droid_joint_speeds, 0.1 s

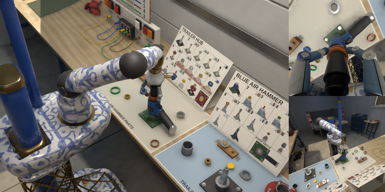R joints 67 55 75 122 115 -60 23, 441 -66 162, 2 1 -100, -94 -35 -2, 51, tips 0 -32 146, 30 18 146, -29 18 146. Torso joints 591. Base. Camera -284 -983 1231, 43 59 -68, 81 -58 0

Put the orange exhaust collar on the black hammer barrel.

[-0.02, 0.02, -0.03, -0.01, -0.03, 0.02, 0.01, 0.71, 0.000, -0.046, 0.015, 0.075, 0.025, 0.020, -0.070, 0.030, 0.020, 0.000, 0.000, 0.000, 0.00]
